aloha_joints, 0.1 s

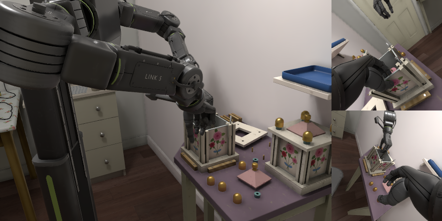R joints 99 81 -124 130 87 -34 -21, 367 -219 220, 0 0 -100, 43 90 0, 33, tips 13 16 105, 20 62 105, 5 62 105, -8 34 56, -17 33 50. L joints 70 52 -112 121 27 -26 41, 394 75 134, 7 -12 -99, -49 86 -14, 14, tips 13 -26 105, 20 -53 105, 5 -52 105, -8 -35 53, -19 -34 47. Torso joints 849. Base. Camera 352 -877 555, -8 92 -37, 100 6 -6
[1.227, 0.908, -1.951, 2.109, 0.469, -0.448, 0.721, 0.17, 0.013, -0.026, 0.105, 0.020, -0.053, 0.105, 0.005, -0.052, 0.105, -0.008, -0.035, 0.053, -0.019, -0.034, 0.047, 1.719, 1.406, -2.158, 2.275, 1.524, -0.597, -0.370, 0.41, 0.013, 0.016, 0.105, 0.020, 0.062, 0.105, 0.005, 0.062, 0.105, -0.008, 0.034, 0.056, -0.017, 0.033, 0.050, 0.849, 0.000, 0.000, 0.000]

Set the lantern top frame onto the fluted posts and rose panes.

[1.393, 0.928, -2.019, 2.178, 0.578, -0.460, 0.717, 0.17, 0.012, -0.026, 0.105, 0.020, -0.052, 0.105, 0.005, -0.052, 0.105, -0.008, -0.035, 0.054, -0.019, -0.034, 0.048, 1.724, 1.409, -2.155, 2.278, 1.529, -0.603, -0.371, 0.40, 0.013, 0.016, 0.105, 0.020, 0.062, 0.105, 0.005, 0.061, 0.105, -0.008, 0.034, 0.056, -0.017, 0.033, 0.050, 0.847, 0.000, 0.000, 0.000]
